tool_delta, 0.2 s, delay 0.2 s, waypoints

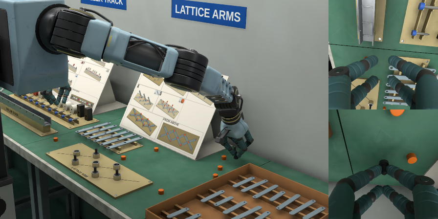R 250 614 1411, 28 90 33, -76 0 65, 4, tips 18 -8 131, 19 11 131, -19 5 131, -19 -7 131. L -394 531 1664, 10 99 -10, 68 0 73, 14, tips 19 15 131, 19 -15 131, -19 -15 131, -19 15 131. Base. Camera 662, 0 32 95, 100 -1 0

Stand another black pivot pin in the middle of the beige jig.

R610586434495501491496t500504498i500493497m500495498r500505498 L501500500500500501501t500500500i500500500m500500500r500501500 B500500500
